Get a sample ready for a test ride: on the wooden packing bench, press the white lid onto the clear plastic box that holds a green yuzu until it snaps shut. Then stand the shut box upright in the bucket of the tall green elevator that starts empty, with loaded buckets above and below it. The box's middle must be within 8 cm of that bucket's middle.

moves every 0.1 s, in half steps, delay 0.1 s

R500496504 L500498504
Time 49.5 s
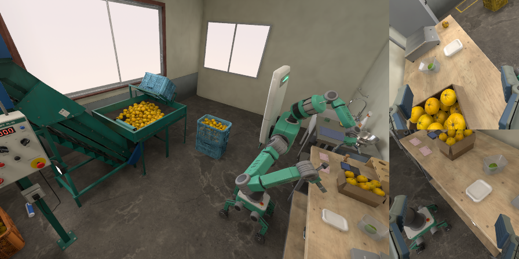C532 R696675411573562528516525404116e599699419 L816685494448548430434530569116e819612599

B505500500
B515501500
L503498499 B524501500
B523501500
L504500500 B513501500
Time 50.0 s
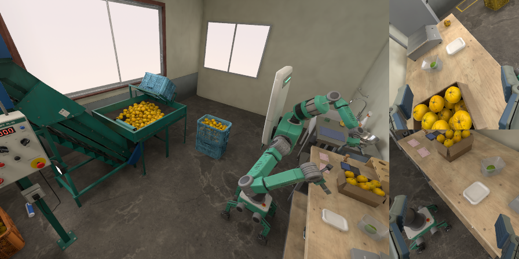C532 R703675406573562528516525404116e606699414 L824685489448549430434529569116e826612594

hold
hold
hold
hold
R506500497
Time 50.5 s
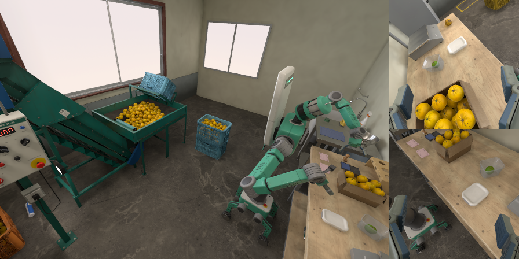C532 R703675407574562528516525404116e607699414 L824685490448549430434530569116e827611594

hold
hold
hold
hold
hold
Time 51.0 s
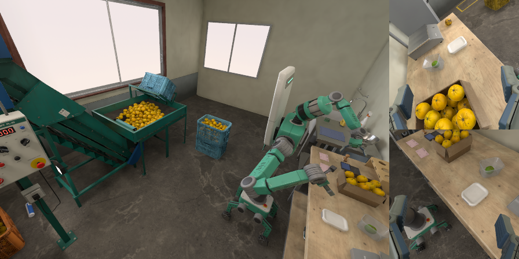C532 R703675406573562528516525404116e607699414 L824685489448549430434530569116e827611594

hold
hold
R528522500497510510500
R558548496496522519500
R571558497496524523500
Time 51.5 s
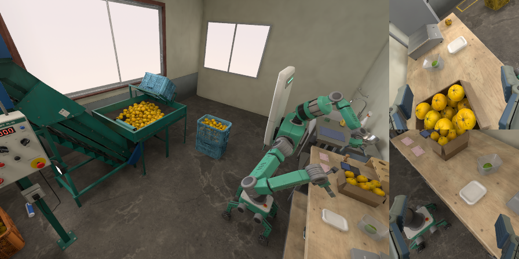C532 R709681406571567522507525403116e607695412 L824685489448549430434530569116e827611594

R571558497493524524500
R568558498493526524500
R566558497494526522500
R566560497494526522500
R569562496494526522500
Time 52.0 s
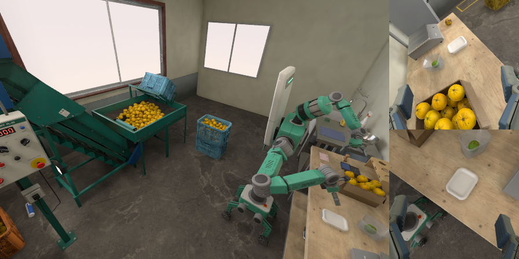C532 R728698404557582504479519404116e616675399 L824685489448549430434530569116e827611594

R569564496494526522500
R566566497495524520500
R561566498495522518500
R554566499496520516500
R549566498497516514500
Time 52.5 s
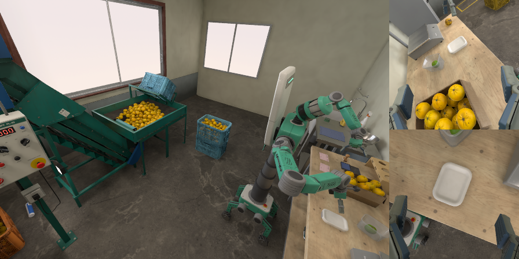C532 R746716402540591490457509410116e643652386 L824685489448549430434530569116e827611594

R545568498495514513500
R540570498496512511500
R538572499497512510500e594506489
R535574499498512508500
R532570500498510508500
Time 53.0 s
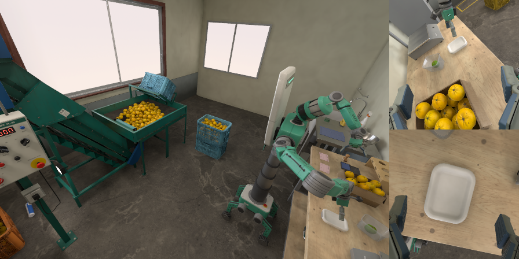C532 R757737401528595484446502416116e670650383 L824685489448549430434530569116e826611594

R520540502
R505510503
hold
hold
hold
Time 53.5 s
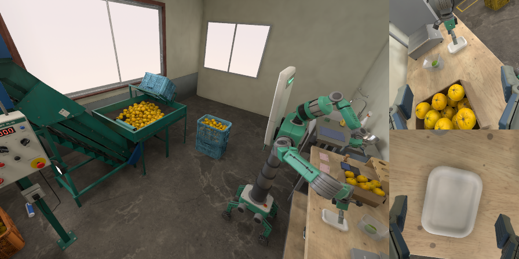C532 R760742401525595483444500417116e676652383 L824685490448548430434530569116e826611594

hold
R499496502
R498494503
hold
hold
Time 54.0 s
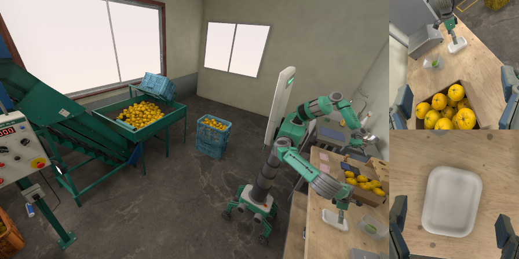C532 R760742401526595483444500417116e676651383 L824685490448548430434530569116e826611594

hold
R500512500506500510500
R500526500513500521500
R504532500516500525500
R504532500517500523500
R501532503516500521500
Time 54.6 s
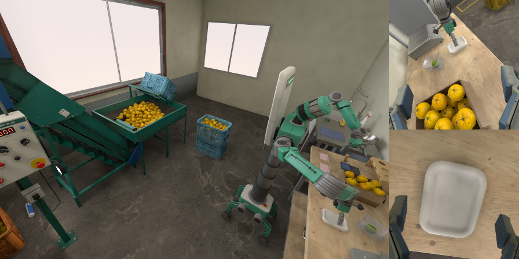C532 R760748400511599492444499417116e685653383 L824685489448549430434530569116e826611594

R501532503512500519500
R501534503507500511500
R499532502502500504500
R497520501
hold
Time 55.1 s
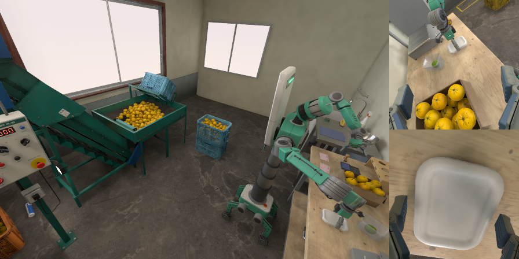C532 R761758400500600500444500417116e691657384 L824685490448548430434530569116e826611594

hold
R499496502500500500483
R499496502
hold
hold
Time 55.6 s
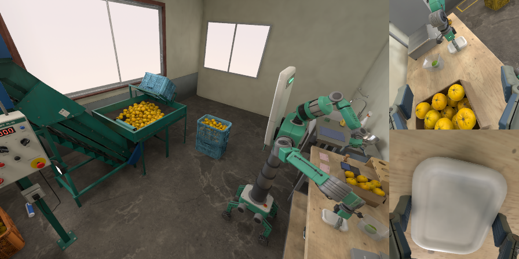C532 R761758400500600500444500417106e691657384 L824685490448548430434530569116e826611594

hold
hold
hold
R499496502500500500490
hold
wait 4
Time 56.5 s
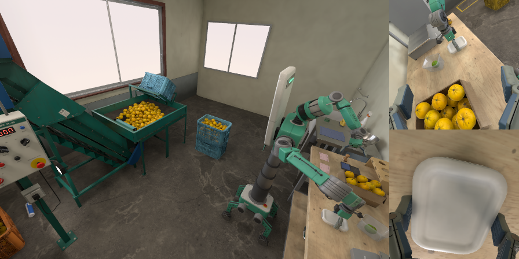C532 R761758400500600500444500417106e691657384 L824685490448548430434530569116e826611594

hold
R499456502498504496500
R500414500494510494500
R505396496492514493500
R513404489492516493500
R532422472491520492500
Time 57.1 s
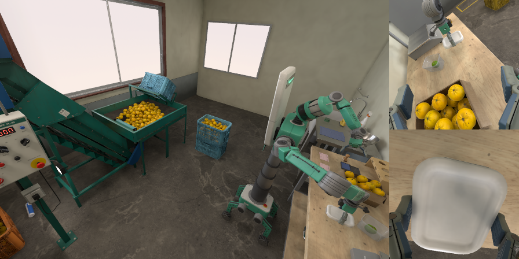C532 R762739399505600495436499423106e685647385 L824685490448548430434530569116e826611594

R548444456489524491500e519486506
R559468446489524491500
R561484443488522489500
R561492443488522489500
R562492444488522489500
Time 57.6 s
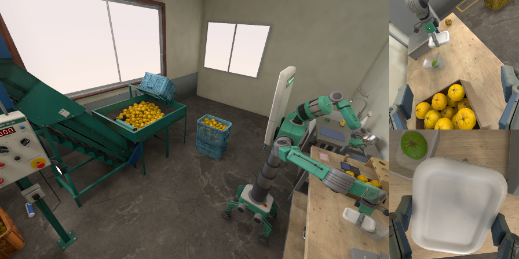C532 R778731384511598484421498439106e693645387 L824685490448548430434530569116e827611594

R563492442488522489500
R559494446488520489500
R535496467492512493500
R510496490
hold
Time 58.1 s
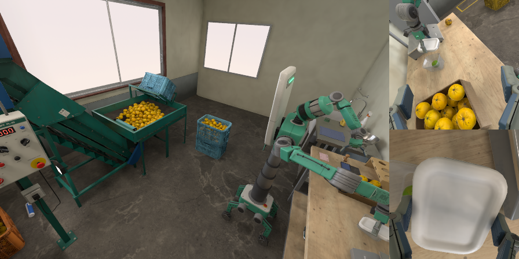C532 R790730373514596475413500451106e702647389 L824685490448548430434530569116e827611594

hold
R496498502
hold
hold
R496498502
hold
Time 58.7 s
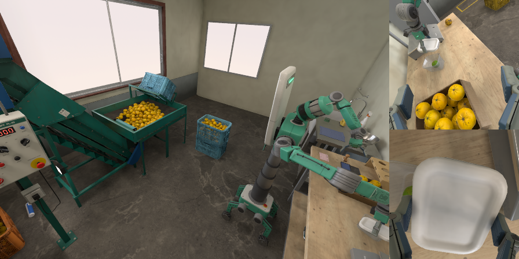C532 R789730373514596475413500450106e702647389 L824685490448548430434530569116e827611594

hold
hold
R525504521512500503500
R552510539525498505500
R562516545528498504500
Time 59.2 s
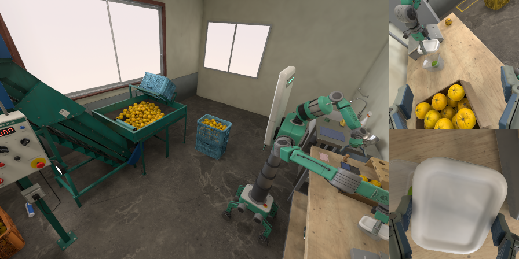C532 R795732377512598484413503450106e708650391 L824685490448549430434530569116e827611594

R560516544527500502500
R548518537517500498500
R537522528508498498500
R522524517
R511524509
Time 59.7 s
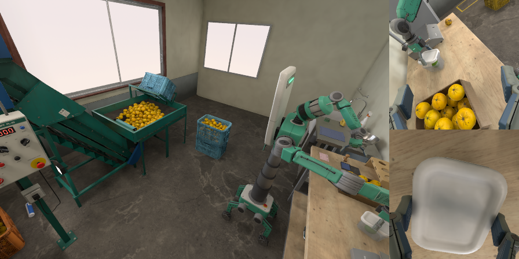C532 R807738385512599498414509450106e720659396 L824685490448548430434530569116e827611594

R510514503
R512504500499502502500
R507502500500502507500
R503506502500500512500
R502506501501500514500
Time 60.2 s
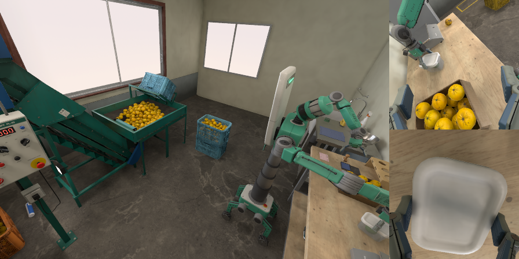C532 R810742385507600499413505451106e726662400 L824685490448548430434530569116e826611594

R500506500502500513500
R499512502500500507500
R496520502
R495526501
R495536501
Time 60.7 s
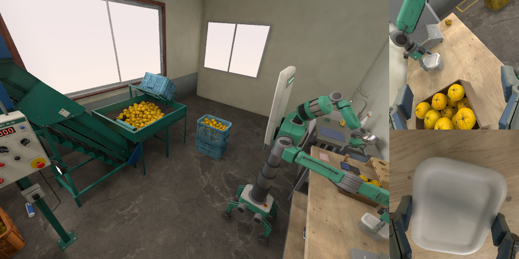C532 R811744385501600499413500451106e730666404 L824685490448548430434530569116e827611594

R496536500
hold
hold
hold
R496504502
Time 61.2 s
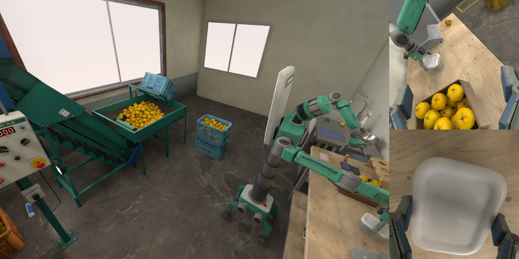C532 R811744385501600499413500451106e731667404 L824685491448548430434530569116e827611594

R496468502
R496428500503496499500
R493396500502494497500
R486390504503494495500
R479396500505494496500
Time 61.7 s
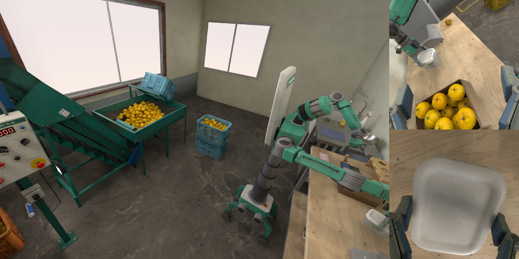C532 R810726385503600501415503448106e726655401 L824685490448548430434530569116e827611594

R455416486505492496500
R432438477505490496500
R410462472505490496500
R400480470505492496500
R396492468505492496500
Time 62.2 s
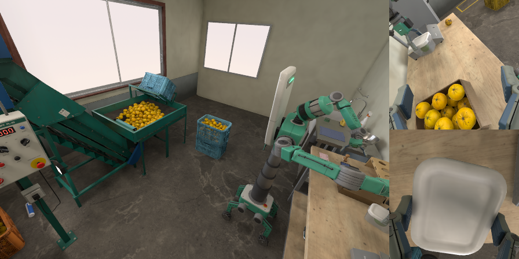C532 R792712379507600505420508441106e704646390 L824685490448548430434530569116e827611594

R399494467505490496500
R401494468505490496500
R400494470505492496500
R401492471505492496500
R401492471505492496500
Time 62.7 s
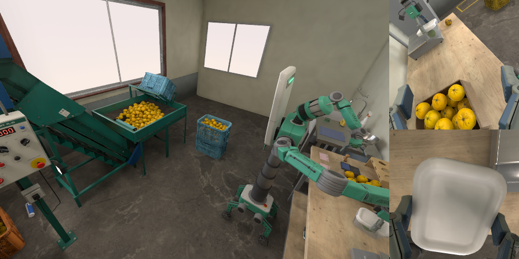C532 R765711370511599509425515435106e675647383 L824685489448548430434530569116e827611594

R401492471505492496500
R401492471504490498500
R401492471504490498500
R411492474505492496500
R445494487
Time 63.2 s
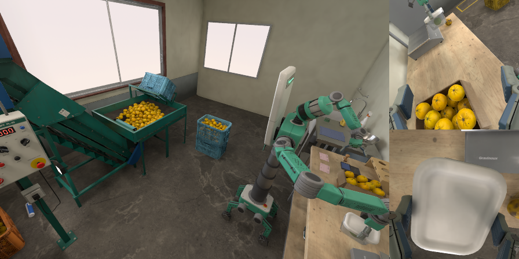C532 R738710362515598514432521430106e650653384 L824685489448548430434530569116e827611594

R482494499
R502494504
hold
hold
hold
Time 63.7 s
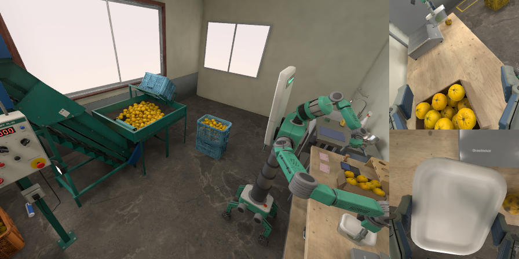C532 R736710361515598515432521430106e649654385 L824685489448548430434530569116e827611594

R498494503
R500492504
hold
hold
hold
E499498
